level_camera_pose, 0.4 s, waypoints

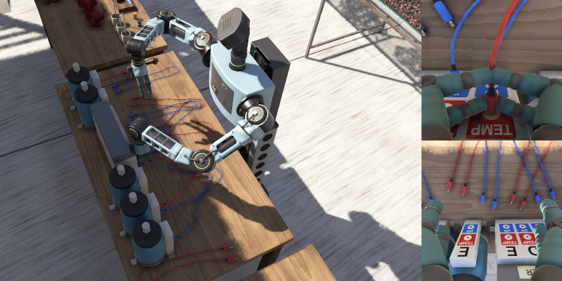R -258 1384 1352, 1 100 0, 44 0 -90, 112, tips 19 -66 131, 19 66 131, -19 66 131, -19 -66 131. L -235 1537 1038, -2 100 -1, 44 0 -90, 0, tips 19 4 107, 19 -6 107, -19 -11 107, -19 11 107. Base. Camera 1626, 4 80 60, 100 -5 0
R435846588501600500544500410112t500500500i500500500m500500500r500500500 L441884509498600499544500410000t500500500i500500500m500500500r500500500 B500500500

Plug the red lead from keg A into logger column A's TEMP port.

R436846588500600500544500410112 L441884509499600500544500410020t500516502i500485502m500491502r500510502
